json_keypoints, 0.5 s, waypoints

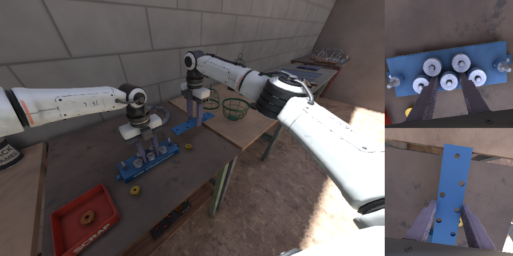R 627 -205 959, 0 0 -100, -94 -35 0, 50. L 535 19 897, 0 0 -100, 35 -93 0, 43. Base. Camera 152 -29 1307, 75 -26 -61, -33 -94 0
{"right": {"points": [627.0, -204.4, 1079.4, 659.4, -192.3, 959.3, 593.9, -216.9, 959.5]}, "left": {"points": [534.8, 18.6, 1017.1, 546.0, -10.9, 897.1, 523.7, 48.1, 897.0]}, "base": [0.0, 0.0, 0.000]}

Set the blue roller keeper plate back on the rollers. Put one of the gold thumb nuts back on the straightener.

{"right": {"points": [626.5, -204.4, 1081.3, 654.6, -193.8, 961.3, 598.0, -215.1, 961.4]}, "left": {"points": [528.6, 24.4, 1065.3, 540.8, -7.6, 945.4, 516.7, 56.0, 945.2]}, "base": [0.1, 0.0, 0.000]}
